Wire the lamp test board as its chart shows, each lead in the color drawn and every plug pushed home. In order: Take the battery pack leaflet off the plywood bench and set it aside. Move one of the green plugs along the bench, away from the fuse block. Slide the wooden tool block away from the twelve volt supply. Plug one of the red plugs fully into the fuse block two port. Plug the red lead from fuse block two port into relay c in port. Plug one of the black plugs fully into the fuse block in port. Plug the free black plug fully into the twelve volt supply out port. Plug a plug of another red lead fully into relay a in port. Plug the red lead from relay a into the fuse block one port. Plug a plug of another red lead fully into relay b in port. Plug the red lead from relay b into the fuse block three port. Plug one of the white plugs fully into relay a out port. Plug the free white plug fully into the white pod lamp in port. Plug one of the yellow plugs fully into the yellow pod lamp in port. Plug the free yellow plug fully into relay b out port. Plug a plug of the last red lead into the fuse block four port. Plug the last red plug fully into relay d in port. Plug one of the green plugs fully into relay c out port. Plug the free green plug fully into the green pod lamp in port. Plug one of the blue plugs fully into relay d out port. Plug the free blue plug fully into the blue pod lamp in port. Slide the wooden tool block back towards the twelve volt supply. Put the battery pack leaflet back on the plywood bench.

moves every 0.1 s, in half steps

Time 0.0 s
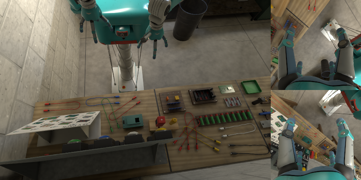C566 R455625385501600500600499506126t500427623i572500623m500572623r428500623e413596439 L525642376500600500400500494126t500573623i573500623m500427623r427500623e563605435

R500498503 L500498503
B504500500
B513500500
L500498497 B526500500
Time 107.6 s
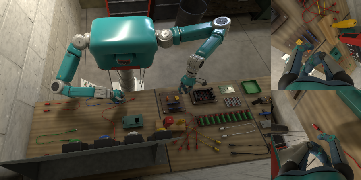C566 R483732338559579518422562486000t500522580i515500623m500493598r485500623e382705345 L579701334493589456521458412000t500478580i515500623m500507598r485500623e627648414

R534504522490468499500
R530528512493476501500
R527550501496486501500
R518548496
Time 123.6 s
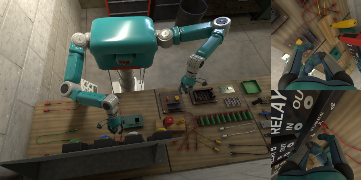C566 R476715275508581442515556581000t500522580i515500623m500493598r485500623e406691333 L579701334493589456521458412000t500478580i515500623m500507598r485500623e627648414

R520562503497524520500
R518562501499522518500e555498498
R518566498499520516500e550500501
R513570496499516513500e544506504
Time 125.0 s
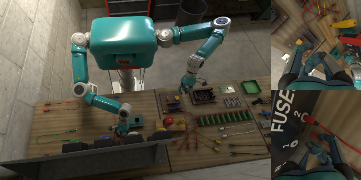C566 R479742273485580442521560577000t500522580i515500623m500493598r485500623e422695335 L579701334493589456521458412000t500478580i515500623m500508597r485500623e627648414

hold
R500500500
R500504497
R500506497
R497506497500498500500
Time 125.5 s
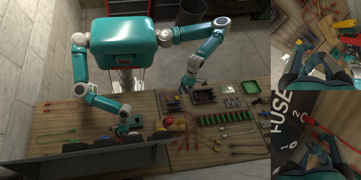C566 R479743272485580442521560577000t500522580i515500623m500493598r485500623e422696335 L579701334493589456521458412000t500478580i515500623m500507598r485500623e627648414

R497508497
R499508496
R500508497
R500506497
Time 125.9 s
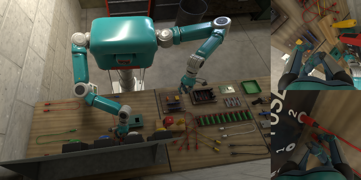C566 R479746271485580442521560577000t500522580i515500623m500493598r485500623e423697335 L579701334493589456521458412000t500478580i515500623m500508598r485500623e627648414

R500506497500498500500
R500508497
R500508500
R500508500
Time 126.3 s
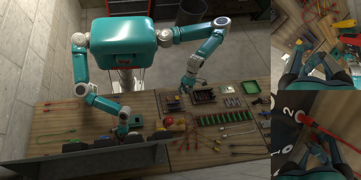C566 R479748271485580442520560577000t500522580i515500623m500493598r485500623e423697336 L579701334493589456521458412000t500478580i515500623m500508597r485500623e627648414

R500508500
R499508501
R500506503
R499496501
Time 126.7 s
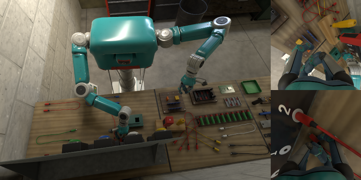C566 R479749271485580441520561577000t500522580i515500623m500493598r485500623e423698336 L579701334493589456521458412000t500478580i515500623m500507598r485500623e627648414

Ri500500501
Rr499500501
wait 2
Rr501500500
Ri485500494r512500497
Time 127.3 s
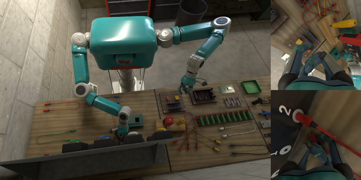C566 R479749271485580442520560577000t500522580i515500624m500493598r485500624e423698336 L579701334493589456521458412000t500478580i515500623m500508597r485500623e627648414

Ri483500492r517500492
R500498503r517500492
Rr519500489
Rr518500489
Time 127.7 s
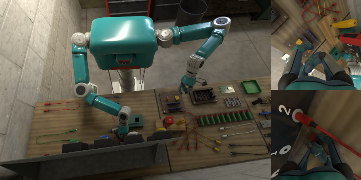C566 R479749271485580442520560577000t500522580i510500622m500493598r489500623e423698336 L579701334493589456521458412000t500478580i515500623m500507598r485500623e627648414

hold
Rr517500490
hold
hold
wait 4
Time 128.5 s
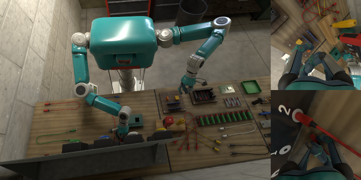C566 R479749271485580442520560577000t500522580i511500623m500493598r489500623e423698336 L579701334493589456521458412000t500478580i515500623m500507598r485500623e627648414

R501484504
R504468510
R504456516
R504450521
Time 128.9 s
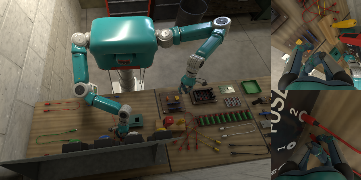C566 R480744272486580442520560577000t500522580i511500623m500493598r489500623e422696335 L579701334493589456521458412000t500478580i515500623m500508598r485500623e627648414

R502438527500498500500
R498428531500496497500
R492420531499492493500
R486420528500488489500
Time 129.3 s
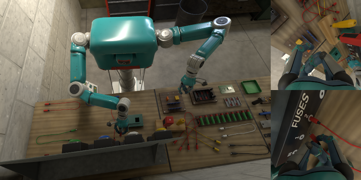C566 R480732278488580441519560578000t500522580i511500623m500493598r489500623e416690333 L579701334493589456521458412000t500478580i515500623m500508597r485500623e627648414

R482424519500484486500
R479430510500482483500
R476432505501480482500
R475436500501480482500
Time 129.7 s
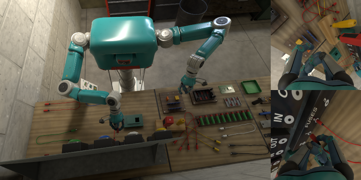C566 R476716281504580440516558580000t500522580i511500623m500493598r489500623e404686333 L579701334493589456521458412000t500478580i515500623m500507598r485500623e627648414

R481448485501482484500
R490464470501488487500
R498480467501494493500
R503492475
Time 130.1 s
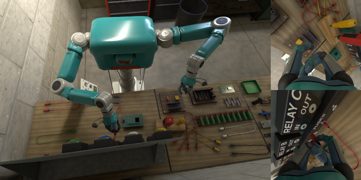C566 R473706276520579443513556582000t500522580i511500623m500493598r489500623e398683334 L579701334493589456521458412000t500478580i515500623m500508597r485500623e627648414

R503496486
R500498494
hold
R500498500
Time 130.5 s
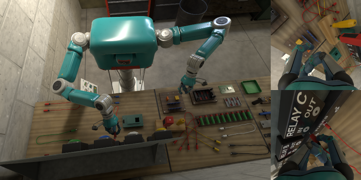C566 R473706274520579443513556582000t500522580i511500623m500493598r489500623e399683333 L579701334493589456521458412000t500478580i515500623m500507598r485500623e627648414

hold
hold
hold
hold
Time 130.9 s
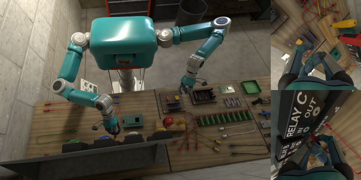C566 R473706274520579443513556582000t500522580i511500623m500493598r489500623e399683333 L579701334493589456521458412000t500478580i515500623m500508598r485500623e627648414

hold
hold
hold
R499496499
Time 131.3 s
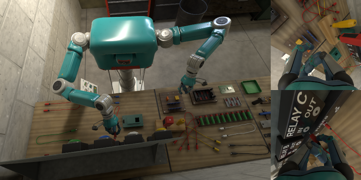C566 R473706274520579443513556582000t500522580i511500623m500493598r489500623e399683333 L579701334493589456521458412000t500478580i515500623m500508597r485500623e627648414

R500496494500498500500
R501496493
R500496494503498500500
R500494494
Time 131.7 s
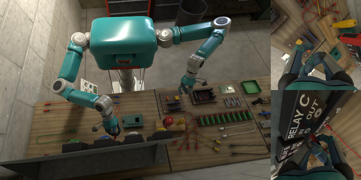C566 R473706272521580443512555582000t500522580i511500623m500493598r489500623e400683333 L579701334493589456521458412000t500478580i515500623m500507598r485500623e627648414

R501494493
R501496493
R501498493
R500498494
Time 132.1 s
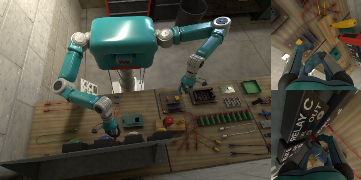C566 R474706270521580444512555583000t500522580i511500623m500493598r489500623e401682333 L579701334493589456521458412000t500478580i515500623m500508597r485500623e627648414

R500496497
R500496497
hold
hold
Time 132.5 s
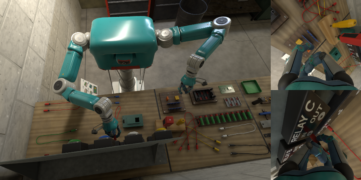C566 R474706270521580444512555583000t500522580i511500623m500493598r489500623e401682333 L579701334493589456521458412000t500478580i515500623m500507598r485500623e627648414

hold
hold
R500500497501500496500
R499500493501500490500
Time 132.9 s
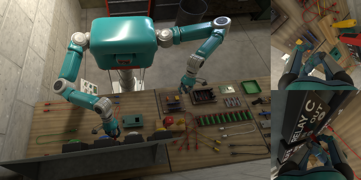C566 R474706269522580444512554583000t500522580i511500623m500493598r490500623e401682333 L579701334493589456521458412000t500478580i515500623m500508598r485500623e627648414

R496500493503500480500
R497498494502500472500
R496500493505500466500
R496500493503500475500
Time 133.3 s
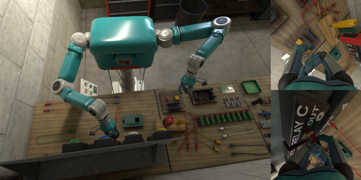C566 R474706269536576447522549585000t500522580i511500623m500493598r490500623e396687335 L579701334493589456521458412000t500478580i515500623m500508597r485500623e627648414

R500498494499500501500
R503496494495500526500
R506496494495500537500
R503496494496502533500
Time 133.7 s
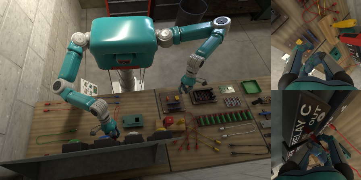C566 R474706269527579445515552584000t500522580i512500623m500493598r491500622e399684333 L579701334493589456521458412000t500478580i515500623m500507598r485500623e627648414

R500496494496502518500
hold
hold
hold
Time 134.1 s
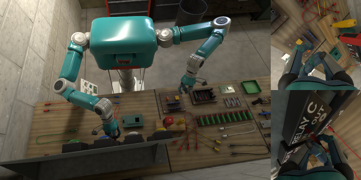C566 R474706268521580444512555583000t500522580i513500623m500493598r491500622e402682333 L579701334493589456521458412000t500478580i515500623m500508597r485500623e627648414

hold
R500500494501500484500
R500502494505500469500
R497502494505500463500
